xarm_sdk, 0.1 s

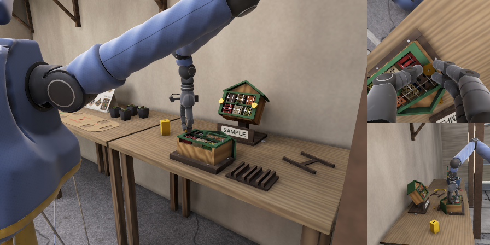R 439 -566 133, 1 -1 -100, 96 28 0, 19, tips 0 -24 176, 15 18 178, -15 18 178. Base. Camera -648 -688 480, 95 12 -28, 13 -99 -1
arm.set_servo_cartesian([439.2, -565.9, 132.9, 179.8, 0.4, 106.3])
arm.set_gripper_position(108)
arm.move_thumb(0.0, -24.3, 176.3)
arm.move_index(15.2, 17.5, 177.9)
arm.move_middle(-15.2, 17.6, 177.7)
base.move(0.0, 0.0, 0.0)

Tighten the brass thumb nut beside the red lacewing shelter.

arm.set_servo_cartesian([438.8, -566.5, 135.3, 179.8, 0.4, 106.3])
arm.set_gripper_position(148)
arm.move_thumb(0.0, -26.6, 176.3)
arm.move_index(15.2, 23.5, 177.9)
arm.move_middle(-15.2, 23.6, 177.8)
